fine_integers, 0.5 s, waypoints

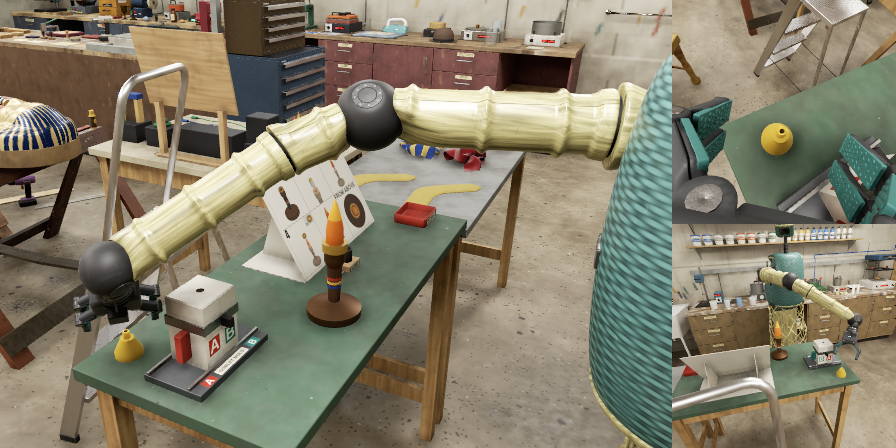R 986 106 117, 48 -46 -75, -70 -72 0, 107. Camera 218 790 733, 39 -82 -41, -90 -43 1
98620,10598,11655,25098,-10221,9541,10720

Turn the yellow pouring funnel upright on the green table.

98903,9828,9716,24899,-10342,9573,8600
